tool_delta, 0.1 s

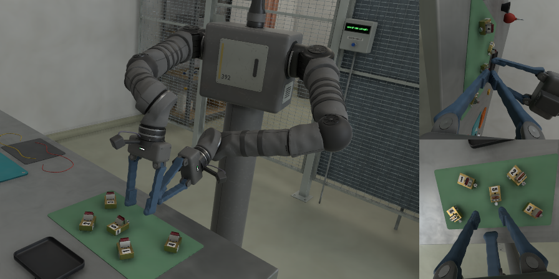R -114 503 826, -8 98 -19, -81 5 58, 48. L -80 504 868, -55 32 -77, -19 -95 -26, 0. Camera 1418, 4 36 93, 99 -11 0

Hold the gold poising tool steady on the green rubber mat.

R500500500500500500500 L500500500500500500500
